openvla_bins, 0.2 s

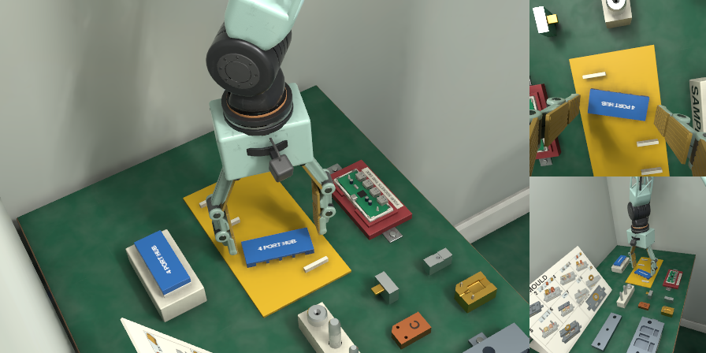R 16 79 1218, 10 68 73, -97 22 -7, 122. Camera 996, -8 -68 -73

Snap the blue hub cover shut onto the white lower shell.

128 130 130 128 128 128 176
